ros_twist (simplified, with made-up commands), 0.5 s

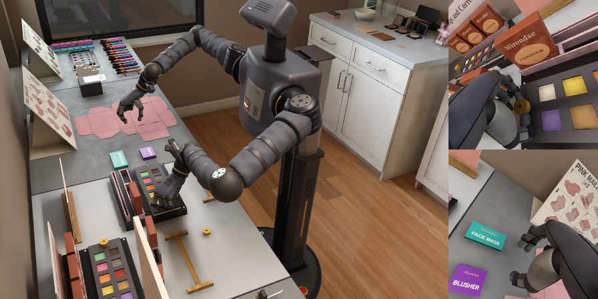R 471 -400 163, 0 0 -100, 98 -18 0, 42, tips 15 18 124, 23 75 126, 6 75 126, -10 41 66, -21 39 59. L 470 49 45, 0 0 -100, -94 -34 0, 12, tips 17 -28 106, 18 -64 108, 6 -45 63, -10 -42 56, -22 -42 51. Base. Camera 726 1104 1019, -34 -75 -56, -91 41 1

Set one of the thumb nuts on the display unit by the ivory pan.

right_twist: {linear: {x: 0.000, y: 0.000, z: 0.000}, angular: {x: 0.00, y: 0.00, z: 0.00}}
right_gripper: {position: 0.055}
right_thumb: {thumb_x: 0.000, thumb_y: -0.036, thumb_z: 0.002}
right_index: {index_x: -0.010, index_y: 0.040, index_z: 0.002}
right_middle: {middle_x: -0.002, middle_y: -0.046, middle_z: -0.041}
right_ring: {ring_x: 0.000, ring_y: 0.000, ring_z: 0.000}
right_little: {little_x: 0.000, little_y: 0.000, little_z: 0.000}
left_twist: {linear: {x: -0.001, y: 0.001, z: -0.005}, angular: {x: 0.00, y: 0.00, z: 0.00}}
left_gripper: {position: 0.000}
left_thumb: {thumb_x: 0.000, thumb_y: 0.000, thumb_z: 0.000}
left_index: {index_x: 0.000, index_y: 0.000, index_z: 0.000}
left_middle: {middle_x: 0.000, middle_y: 0.000, middle_z: 0.000}
left_ring: {ring_x: 0.000, ring_y: 0.000, ring_z: 0.000}
left_little: {little_x: 0.000, little_y: 0.000, little_z: 0.000}
cmd_vel: {linear: {x: 0.000, y: 0.000}, angular: {z: 0.000}}
